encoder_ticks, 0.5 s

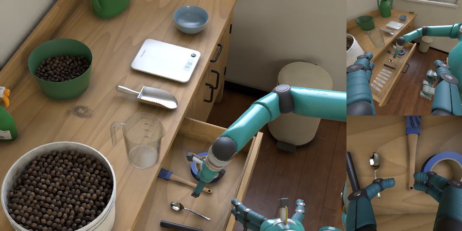R joints 97 35 -60 90 -126 90 -19, 592 -20 49, 29 0 -96, -2 -100 0, 34, tips 0 -26 129, 12 25 130, -12 25 130. L joints 34 87 61 119 -46 84 -98, 361 258 479, 38 -78 -50, -91 -42 -2, 126, tips 0 75 145, 12 -74 147, -12 -74 147. Torso joints 283. Camera 367 945 1540, 20 -62 -76, -94 -34 2
3157,2451,1360,3068,611,3072,1837,34,0,-26,129,12,25,130,-12,25,130,2438,3043,2740,3408,1522,3000,932,126,0,75,145,12,-74,147,-12,-74,147,283

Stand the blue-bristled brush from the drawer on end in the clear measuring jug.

3171,2370,1384,2878,736,3100,1768,34,0,-26,129,12,25,131,-12,25,131,2438,3043,2740,3408,1522,3000,932,126,0,75,145,12,-74,147,-12,-74,147,283
